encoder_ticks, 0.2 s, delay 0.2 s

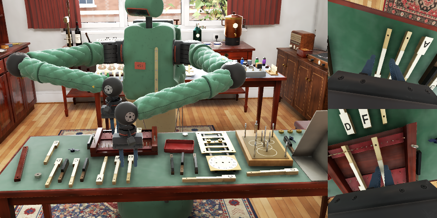R joints 94 39 -99 118 89 -83 -110, 660 -77 879, 0 0 -100, 14 -99 0, 11. L joints 91 24 -99 84 -88 81 67, 874 24 842, 0 0 -100, 14 -99 0, 40. Torso joints 576. Base. Camera 2026 288 1490, -93 -10 -34, -10 99 -1
3117,2493,924,3388,3063,1106,799,11,3084,2323,917,2999,1043,2967,2810,40,576,0,0,2048

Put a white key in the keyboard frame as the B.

3111,2492,922,3388,3056,1109,801,0,3084,2323,917,2999,1043,2967,2810,40,576,0,0,2048
